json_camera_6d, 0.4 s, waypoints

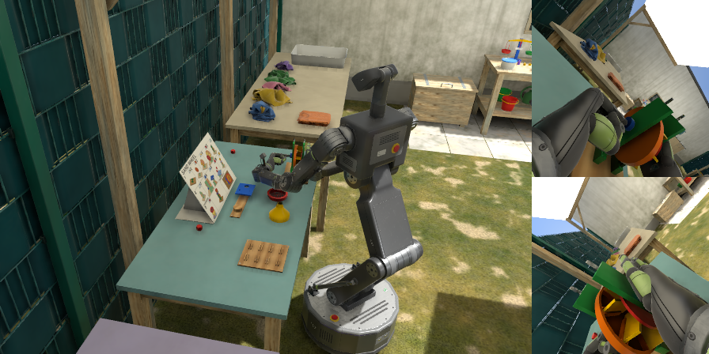R 164 -141 2461, -79 -37 49, 61 -38 70, 30, tips 56 103 75, 26 143 97, 4 153 102, -17 145 97, -40 123 85. L 121 -114 2452, 96 -16 24, 29 56 -78, 0, tips 21 -44 80, 18 -46 124, 6 -44 75, -10 -40 67, -22 -38 60. Base. Camera 1282, 2 -85 -52
{"right": {"position": [0.164, -0.141, 2.461], "rotation": [0.073, -0.850, -0.522, 0.607, -0.378, 0.699], "gripper": 0.030, "thumb": [0.056, 0.103, 0.075], "index": [0.026, 0.143, 0.097], "middle": [0.004, 0.153, 0.102], "ring": [-0.017, 0.145, 0.097], "little": [-0.040, 0.123, 0.085]}, "left": {"position": [0.121, -0.114, 2.452], "rotation": [0.009, -0.816, -0.578, 0.289, 0.555, -0.780], "gripper": 0.000, "thumb": [0.021, -0.044, 0.080], "index": [0.018, -0.046, 0.124], "middle": [0.006, -0.044, 0.075], "ring": [-0.010, -0.040, 0.067], "little": [-0.022, -0.038, 0.060]}, "base": [0.000, 0.000, 0.000]}

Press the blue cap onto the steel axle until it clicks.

{"right": {"position": [0.158, -0.143, 2.461], "rotation": [0.073, -0.850, -0.522, 0.607, -0.378, 0.699], "gripper": 0.030, "thumb": [0.056, 0.103, 0.074], "index": [0.026, 0.143, 0.097], "middle": [0.004, 0.153, 0.102], "ring": [-0.017, 0.145, 0.098], "little": [-0.040, 0.122, 0.086]}, "left": {"position": [0.125, -0.113, 2.452], "rotation": [0.009, -0.816, -0.578, 0.289, 0.555, -0.780], "gripper": 0.000, "thumb": [0.021, -0.044, 0.080], "index": [0.017, -0.047, 0.124], "middle": [0.006, -0.043, 0.075], "ring": [-0.010, -0.040, 0.067], "little": [-0.023, -0.038, 0.061]}, "base": [0.000, 0.000, 0.000]}
